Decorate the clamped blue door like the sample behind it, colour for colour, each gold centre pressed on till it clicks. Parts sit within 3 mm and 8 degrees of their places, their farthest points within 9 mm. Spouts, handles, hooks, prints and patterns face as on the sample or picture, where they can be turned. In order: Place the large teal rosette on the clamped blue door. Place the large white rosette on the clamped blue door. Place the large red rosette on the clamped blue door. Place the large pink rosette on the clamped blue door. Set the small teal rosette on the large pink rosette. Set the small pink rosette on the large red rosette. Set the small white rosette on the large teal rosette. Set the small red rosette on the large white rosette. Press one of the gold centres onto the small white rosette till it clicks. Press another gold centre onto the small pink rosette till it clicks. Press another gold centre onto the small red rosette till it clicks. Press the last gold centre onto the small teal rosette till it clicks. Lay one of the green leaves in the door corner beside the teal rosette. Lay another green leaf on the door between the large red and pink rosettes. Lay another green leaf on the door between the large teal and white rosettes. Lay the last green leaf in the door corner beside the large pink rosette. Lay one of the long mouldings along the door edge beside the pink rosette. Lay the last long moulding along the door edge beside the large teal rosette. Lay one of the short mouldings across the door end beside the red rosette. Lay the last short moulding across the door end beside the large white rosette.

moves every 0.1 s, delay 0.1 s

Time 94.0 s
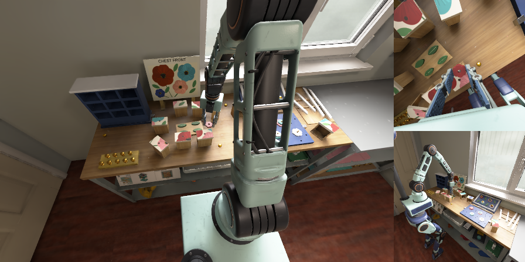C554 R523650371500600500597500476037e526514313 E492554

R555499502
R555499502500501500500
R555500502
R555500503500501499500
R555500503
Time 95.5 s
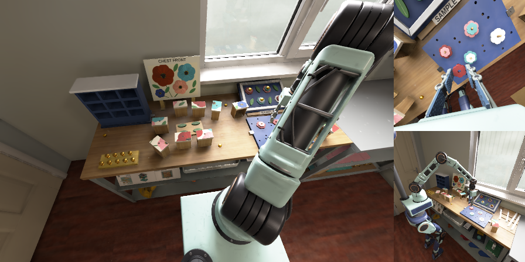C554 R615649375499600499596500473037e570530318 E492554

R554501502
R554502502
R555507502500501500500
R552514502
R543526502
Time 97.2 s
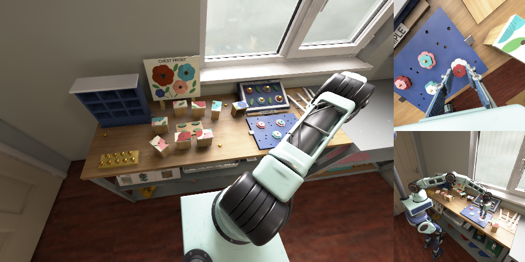C554 R653667377500600499596500471037e593563323 E492554

R500505500500501500500
R500506500
R500506500
R500505500
R500505500
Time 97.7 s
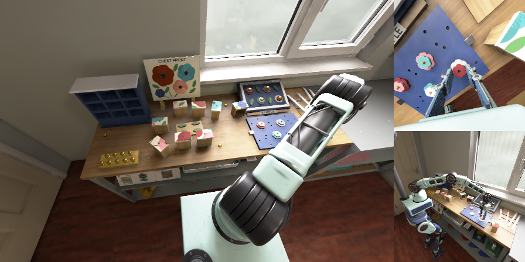C554 R653670377500600499595500470037e593565323 E492554

R500506500
R500506500
R500506500
R500505500
R500505499
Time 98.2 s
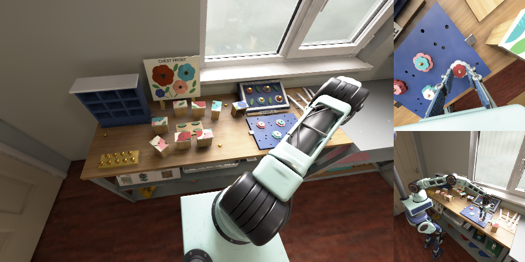C554 R653673377500600499595500470037e594567324 E492554

hold
R500503499
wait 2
R500502500
R500501500500500500510
R500501500500500500508
hold
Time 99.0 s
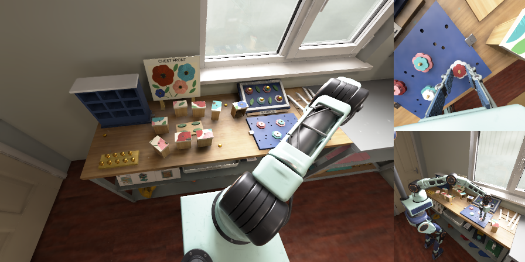C554 R653674377500600500595500470045e594567323 E492554

hold
R500498500
R500490500
R498479501
R489469507501500500500
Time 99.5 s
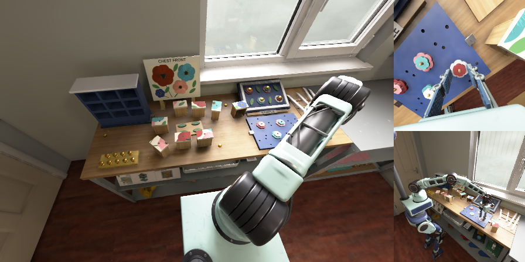C554 R653669377500600500595500470045e593564323 E492554

R479465513501500500500
R469469519501500499500
R462478523502501499497
R459485526502501500500
R458489526502501500500
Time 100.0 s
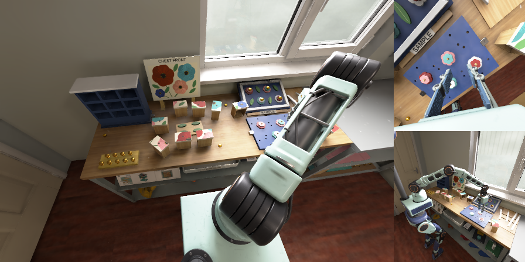C554 R635655388501600503595500469043e582548325 E492554

R457493527502501500500
R456494527503501500500
R456494528503501499500
R457494527502501499500
R457494527502501500497
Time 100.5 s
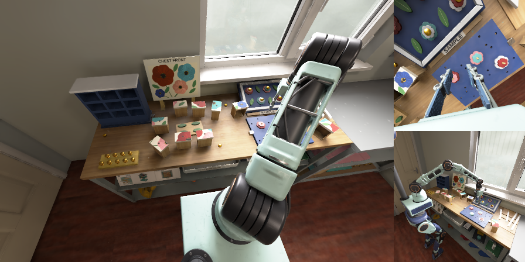C554 R611651403503600508595499467042e568542330 E492554

R457494527503501500500
R457494527503501499500
R456495527502501499500
R457496528502501500500
R457498528503501500497
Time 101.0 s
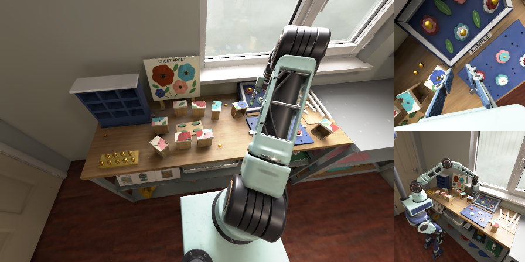C554 R588648417505599512594500465039e555541335 E492554

R456501527503501499500
R457504527503500499500
R458508527503500499500
R459513526503501499500
R461522524
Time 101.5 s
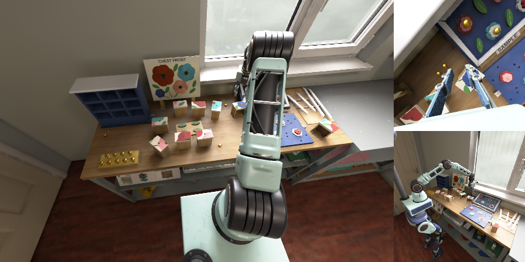C554 R564652432507598517593499464037e542547342 E492554

R466529521502501500500
R476537515
R485541510502500500500
R494534505
R498523501
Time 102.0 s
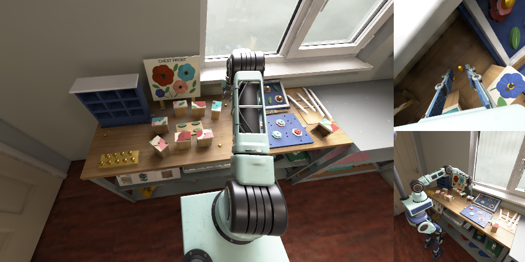C554 R552671439508598518593500463037e536562349 E492554

R500511500
R500505500
hold
hold
R500500500
hold
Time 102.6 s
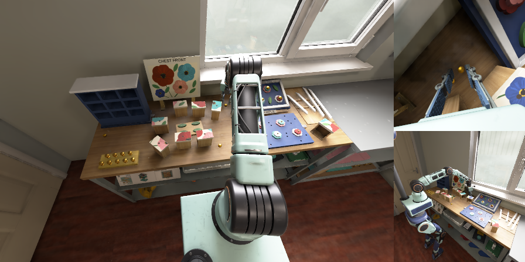C554 R552674440507598519593500463036e536564349 E492554

hold
R502506500
R503512499
R502513499
R500511500
R500507501
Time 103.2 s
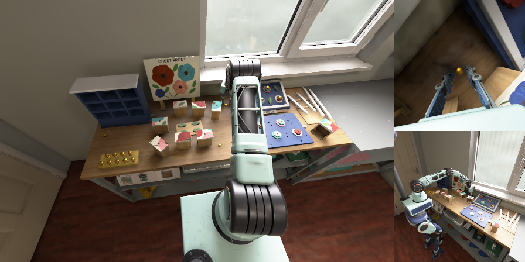C554 R552679439507598519593500463037e536567350 E492554

hold
hold
R500500499500500499473
hold
R500500500500500500500
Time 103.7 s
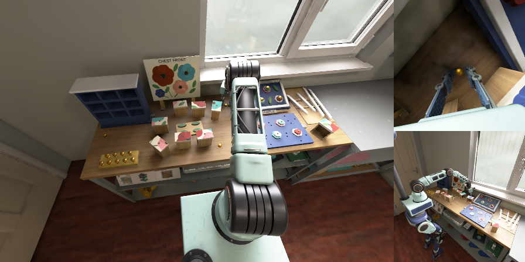C554 R553680439508598519593499463030e536567350 E492554

hold
hold
hold
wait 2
R500490500
R500477499
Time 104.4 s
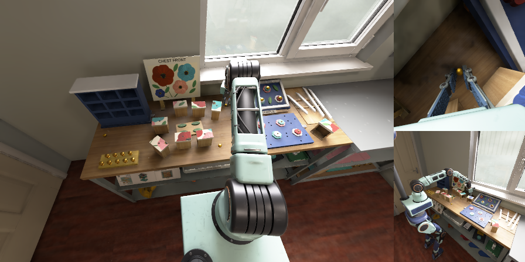C554 R553679439508598519593500463019e536566350 E492554

R503463496
R508455492
R515454486
R521457480
R527466473
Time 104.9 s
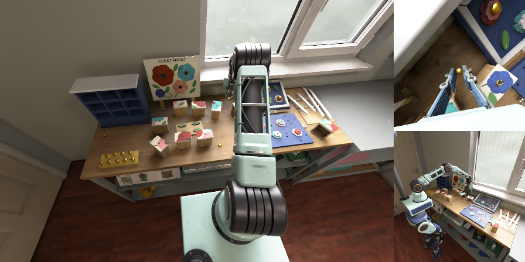C554 R557658435508598520593500463019e539547343 E492554

R531474469
R534482466
R536487464
R537493463
R537497463
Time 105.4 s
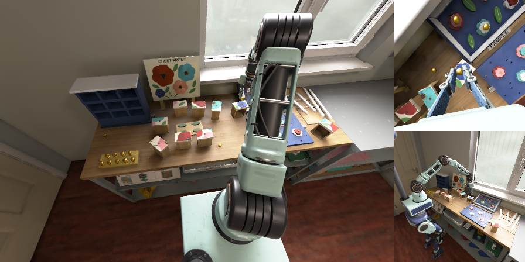C554 R576646417508598520593500463019e548531330 E492554

R537501463
R537503463
R538505463
R537507464
R536509463
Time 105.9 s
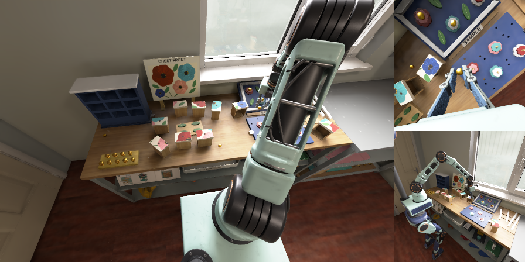C554 R596647396508598520593500463019e559525320 E492554

R537510463
R537512464
R535515465
R530524470
R523531477
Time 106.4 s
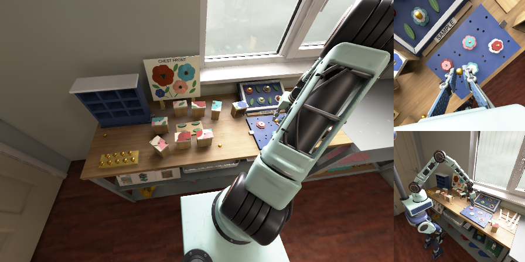C554 R616654376508598519593500463019e573526313 E492554

R513530487
R504521496
R500512500
R499505500
R500501500
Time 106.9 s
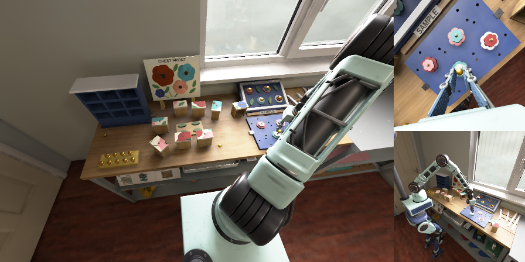C554 R621666372508598519593500463019e578531314 E492554

hold
hold
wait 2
R500502500
R500504500
R500506500
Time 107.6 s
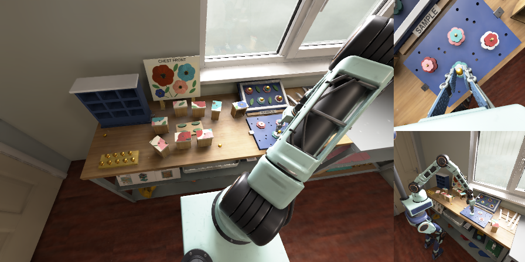C554 R621667372508598519593500463019e578532315 E492554

R500506500
R500507500
R500507500
R500506500
R499506500
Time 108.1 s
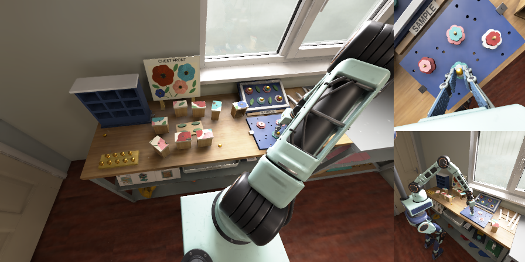C554 R621671372508598519593500463019e579534316 E492554

R499508499
R499511499
R499514498
R498516498
hold
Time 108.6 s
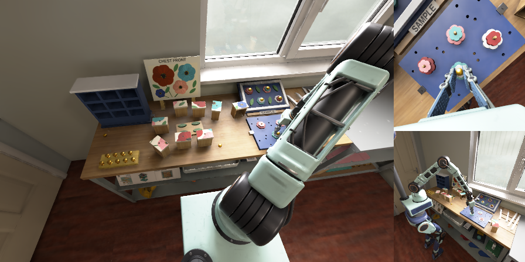C554 R621671372508598520593500463020e580535316 E492554

hold
R499508499
R500503499
R500502499
hold
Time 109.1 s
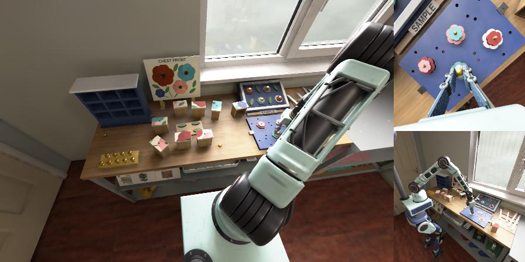C554 R621671372508598520593500463019e580534316 E492554

hold
R500499500
R500498500
R500497500
hold
hold
R500500500
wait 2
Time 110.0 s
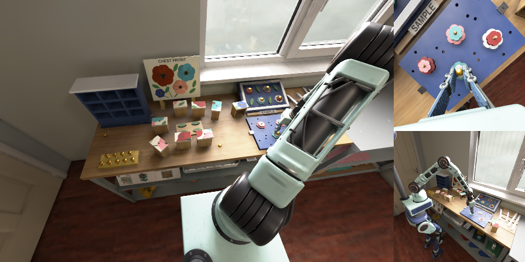C554 R621671372508598519593500463019e580535316 E492554

hold
R500500500500500500510
R500500500500500500508
hold
hold
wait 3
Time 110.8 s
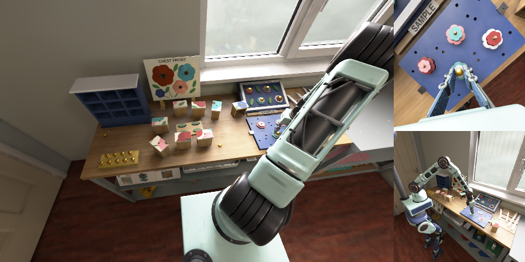C554 R621671372508598519593500463028e580534316 E492554

hold
R499496499
R499485499
R492477499499502501500
R475476496497506501500
R461482493496509502503
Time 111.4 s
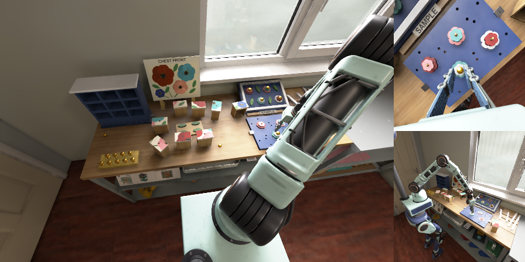C554 R618664371507598518592500461028e573528315 E492554

R453491491495511502500
R451499490495512503500
R448502491495512503500
R449502491495512503500
R449502491495511503500
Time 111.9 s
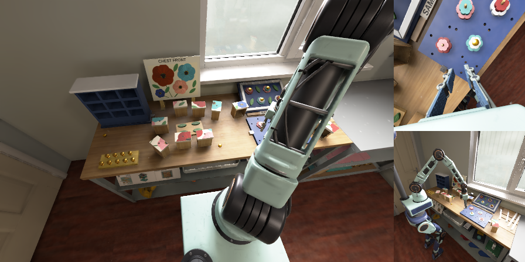C554 R588661366506600507580500440031e554521318 E492554

R449502491496512504500
R449501491496512504500
R448501490496512505503
R449502490496512505500
R450502491496511505500
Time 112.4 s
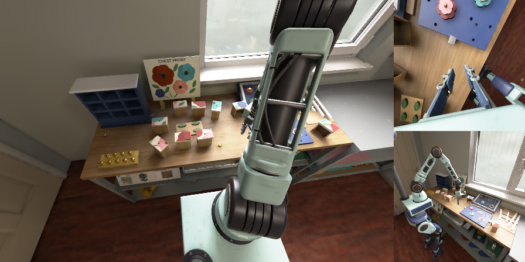C554 R560662360499600499564500423034e539518318 E492554

R449503491496511505500
R451507491497511504500
R457516492498510504500
R467523494498508504500
R484523497
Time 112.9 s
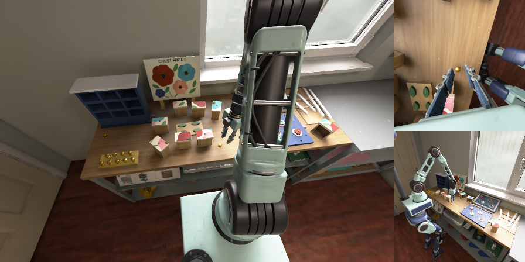C554 R536669356492600495548499412034e530520322 E492554

R496518500
R500510500
hold
R500500500
hold
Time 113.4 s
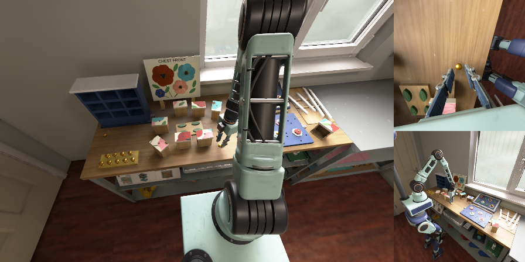C554 R535674355491599495548500412034e531523325 E492554

hold
R500506500
R500512501
R500514501
R500511501
R500506500
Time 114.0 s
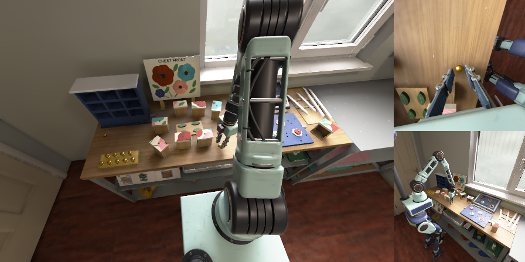C554 R535679356491599494548499412034e532527329 E492554

R500502500
R500501500
hold
hold
R500500500500500500476
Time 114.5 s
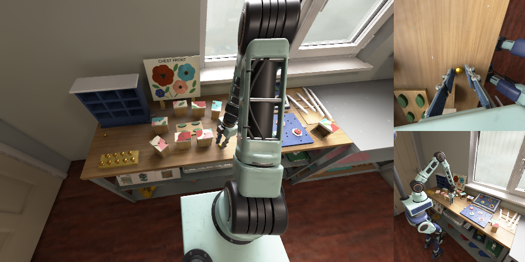C554 R535680356491599495548500412034e533528329 E492554

hold
hold
hold
hold
hold
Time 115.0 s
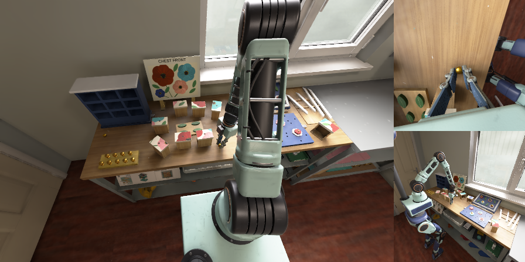C554 R535680356491599495548500412019e533528329 E492554

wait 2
R501489500
R505478502
R517473509
R531475516
R541480521
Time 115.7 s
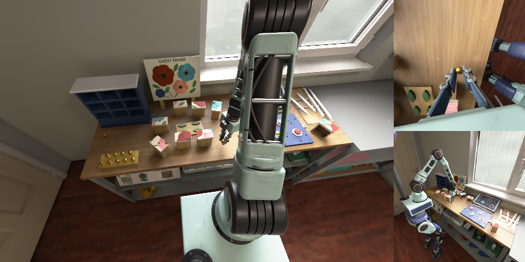C554 R542669359491599495548500412019e534522324 E492554

R545486523
R546490523
R546490524
R547490524
R546490524
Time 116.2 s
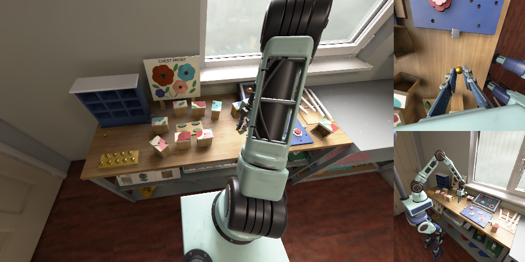C554 R567662373491599494548499412019e545526327 E492554

R546490523
R546491523
R546491524
R545494524
R541505521
